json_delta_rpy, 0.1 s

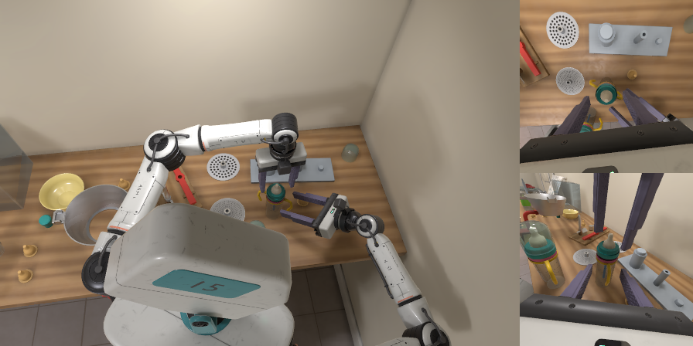R 498 -18 116, 10 89 -45, 99 -12 -1, 66. L 504 38 182, -1 0 -100, 63 -77 0, 79. Base. Camera -54 -142 1139, 50 21 -84, 44 -90 3

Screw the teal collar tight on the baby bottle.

{"right": {"position": {"x": 0.3, "y": 0.2, "z": -0.4}}, "left": {"position": {"x": 0.7, "y": 0.7, "z": 0.0}, "rotation": {"roll": 0.0, "pitch": 0.0, "yaw": 1.0}}}
